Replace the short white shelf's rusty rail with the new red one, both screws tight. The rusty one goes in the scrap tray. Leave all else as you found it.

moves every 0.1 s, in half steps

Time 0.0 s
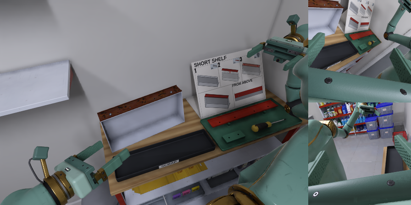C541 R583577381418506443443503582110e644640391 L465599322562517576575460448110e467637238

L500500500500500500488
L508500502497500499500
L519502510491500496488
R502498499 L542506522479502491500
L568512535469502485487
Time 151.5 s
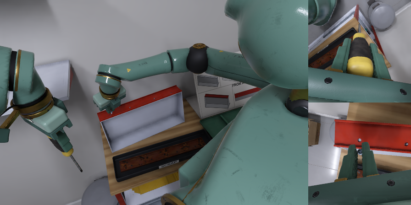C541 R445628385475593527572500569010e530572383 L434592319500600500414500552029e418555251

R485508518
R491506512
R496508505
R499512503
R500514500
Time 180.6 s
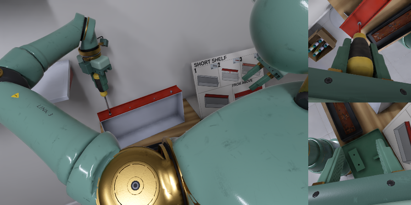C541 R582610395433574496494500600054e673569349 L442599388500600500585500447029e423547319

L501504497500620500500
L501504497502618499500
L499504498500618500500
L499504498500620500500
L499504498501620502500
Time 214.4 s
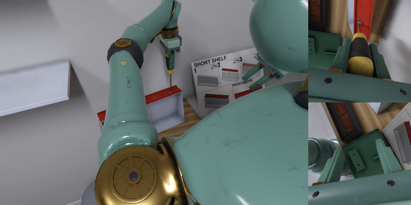C541 R582610395433574496494500600054e673569349 L508599421500600500483500599029e477553357

L501504502500618500500
L501504502500620500500
L501504502500620500500
L500504500502618499500
L502504499502618499500
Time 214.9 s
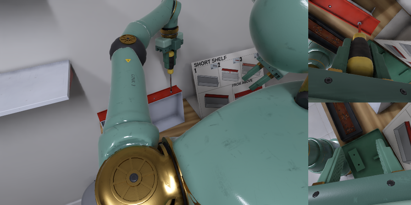C541 R582611395433574496494500600054e673569349 L508599422500600500580500560029e479550356

L502504499502620499500
L502504499500620500500
L502504499500618500500
L502504499500618500500
L501504497502620499500
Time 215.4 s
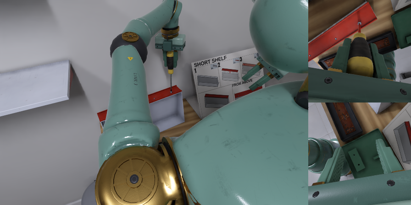C541 R582611395433574496494500600054e673569349 L509599422500600500590500456029e480549356

L501504497502620499500
L501504497500620500500
L501504497500618500500
L501504497500618500500
L498504497500618500500
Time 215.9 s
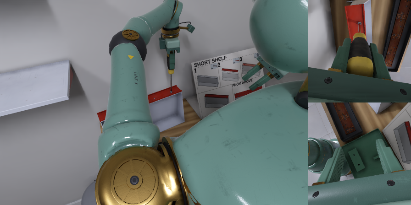C541 R582611395433574496494500600054e673569349 L509599422500600500502500400029e480547356

L498504497500620500500
L498504497500620500500
L499504498500610500500
L497496499500570500500
L499488498500518500500
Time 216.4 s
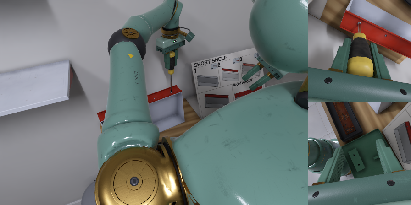C541 R582611395433574496494500600054e673569349 L509599421500600500422500438029e479546355

L500488500500456500500
L500494500498408501500e503508501
L500498500498386501500
L501500502498384501500
L501498502501382502500
